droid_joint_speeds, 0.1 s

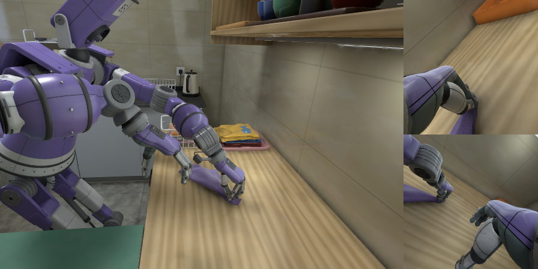R joints 83 96 -57 140 63 -65 56, 395 -310 203, 0 0 -100, 100 -5 0, 83, tips 15 -2 124, 21 95 125, 4 96 126, -12 96 122. L joints 97 -10 -94 49 47 -51 51, 601 -174 26, 0 0 -100, -92 39 0, 0, tips 12 -45 123, 21 -44 124, 3 -53 128, -13 -47 122. Torso joints 428. Base. Camera 451 -825 528, 6 92 -38, 100 -5 4

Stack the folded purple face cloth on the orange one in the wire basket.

[-0.01, 0.01, -0.01, -0.01, 0.00, 0.02, -0.01, 0.14, 0.000, 0.000, 0.000, 0.000, 0.000, 0.000, 0.000, 0.000, 0.000, 0.000, 0.000, 0.000, -0.01, -0.01, 0.01, -0.02, -0.01, 0.00, -0.01, 1.00, 0.000, 0.000, 0.000, 0.000, 0.000, 0.000, 0.000, 0.000, 0.000, 0.000, 0.000, 0.000, 0.001, 0.000, 0.000, 0.00]
